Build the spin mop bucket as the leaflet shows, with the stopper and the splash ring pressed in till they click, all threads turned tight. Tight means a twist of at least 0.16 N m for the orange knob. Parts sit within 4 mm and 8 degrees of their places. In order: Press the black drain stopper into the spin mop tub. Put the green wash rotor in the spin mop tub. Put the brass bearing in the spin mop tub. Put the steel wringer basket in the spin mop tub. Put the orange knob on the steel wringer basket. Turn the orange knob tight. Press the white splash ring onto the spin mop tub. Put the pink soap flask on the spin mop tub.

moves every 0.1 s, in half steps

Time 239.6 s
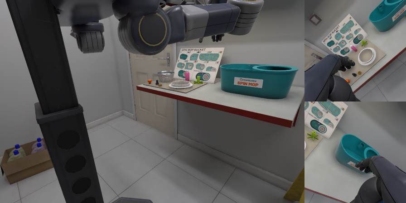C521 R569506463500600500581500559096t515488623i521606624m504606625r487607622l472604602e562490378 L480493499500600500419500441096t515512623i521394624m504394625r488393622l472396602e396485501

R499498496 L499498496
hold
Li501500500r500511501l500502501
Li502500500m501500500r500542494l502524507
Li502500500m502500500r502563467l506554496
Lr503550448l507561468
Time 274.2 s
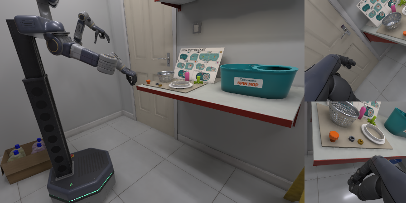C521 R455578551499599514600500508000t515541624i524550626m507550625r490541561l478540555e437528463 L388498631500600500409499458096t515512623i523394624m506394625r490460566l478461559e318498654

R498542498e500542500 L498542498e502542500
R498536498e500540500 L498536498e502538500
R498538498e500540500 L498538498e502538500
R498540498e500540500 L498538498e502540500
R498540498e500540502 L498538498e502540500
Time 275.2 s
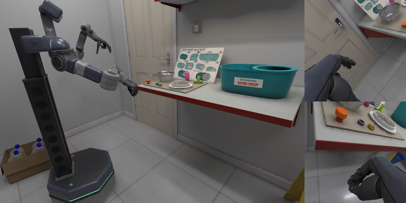C521 R455600550499599514600500508000t515541624i524550626m507550625r490541561l478540555e437550462 L388520631500600500409499458096t515512623i523394624m506394625r490460566l478461559e318520654

R498538498e502540500 L498536498e502538500
R498542500e500544502 L498542498e502544500
R498542500e500542502 L498542498e502542500
R498538498e500540500 L498538498e500540500
R498540498e500542500 L498540498e500540500
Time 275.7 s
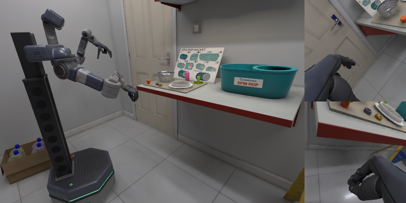C521 R455611550499599514600500508000t515541624i524550626m507550625r490541561l478540555e437561462 L388531631500600500409499458096t515512623i523394624m506394625r490460566l478461559e318531654

R500542498e500542500 L498542498e502542500
R500540500e500540502 L498538498e502540500
R498534498e500536500 L498534498e502536500
R498536498e500538500 L498536498e502538500
R498538498e500540500 L498538498e502540500
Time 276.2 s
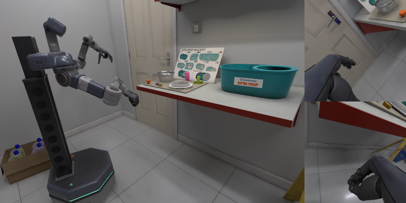C521 R455622550499599514600500508000t515541624i524550626m507550625r490541561l478540555e437572462 L388542631500600500409499458096t515512623i523394624m506394625r490460566l478461559e318542654

R500538500e502540502 L498538498e502540500
R500538500e502540502 L498538498e502540500
R498542498e500542500 L498542498e500542500
R498540498e500542500 L498540498e500542500
R498540500e500542500 L498540500e502542500
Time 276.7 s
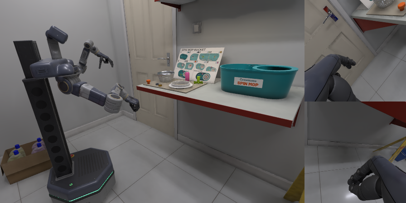C521 R455633550499599514600500508000t515541624i524550626m507550625r490541561l478540555e437583462 L388553631500600500409500458096t515512623i523394624m506394625r490460566l478461559e318553654

R498538500e500540502 L498538500e502540500
R500538498e500538500 L498536498e502538500
R500534498e502538500 L498534498e502536500
R498530498e504536501 L498530498e504532501
R498524500e502530502 L498524498e502526500
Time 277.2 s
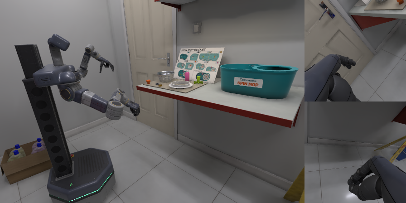C521 R455643550499599514600500508000t515541624i524550626m507550625r490541561l478540555e438593463 L388562631500600500409500458096t515512623i523394624m506394625r490460566l478461559e318564654

R500518500e500522502 L498518498e502520500
R500512498e500512500 L498512498
R498506498
hold
hold
hold
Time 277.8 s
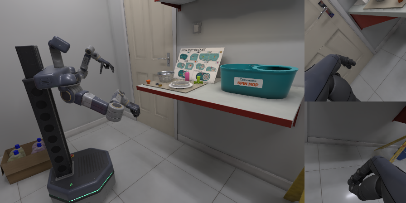C521 R455645550499599514600500508000t515541624i524550626m507550625r490541561l478540555e438596463 L388564631500600500409499458096t515512623i523394624m506394625r490460566l478461559e318566654

hold
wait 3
R498506500e500508500 L498506498e500506500
R498514500e500516500 L498514498e500514500
R500522498e500524500 L500522500e502524500
R500530498e500530500 L500530500e502532500
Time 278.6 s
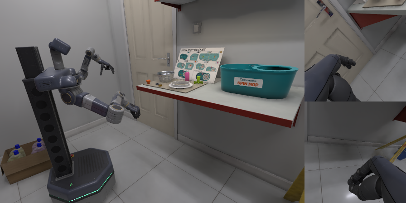C521 R455649550499599514600500508000t515541624i524550626m507550625r490541561l478540555e438599463 L388568631500600500409499458096t515512623i523394624m506394625r490460566l478461559e318569654

R498538498e500538500 L498536498e502538500
R498544500e500544500 L498544498e500544500
R498550500e498548502 L498550498e500550500
R500548500e498546500 L498548498e500548500
R500542498e500542500 L498542498e500542500
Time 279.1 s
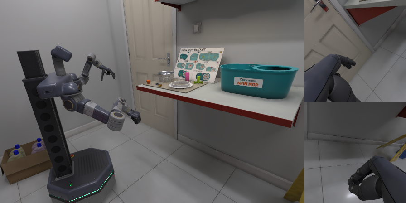C521 R455662550499599514600500508000t515541624i524550626m507550625r490541561l478540555e437611463 L388581631500600500409499458096t515512623i523394624m506394625r490460566l478461559e318582654

R498542498e500542500 L498540498e500542500
R498542500e500542500 L500540500e502542500
R500538500e500540502 L500538500e502540500
R500536500e500538500 L498536498e502538500
R498534498e500538500 L498536498e502536500
